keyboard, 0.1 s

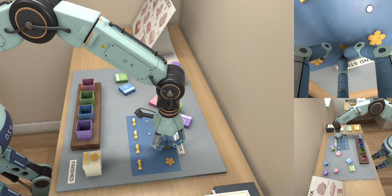R 67 653 519, 0 100 0, 72 0 69, 4, tips 0 -10 133, 9 5 133, -9 5 133. Base. Camera 673, 1 66 75, 100 -1 0

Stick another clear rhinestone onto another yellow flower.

> f2 x4
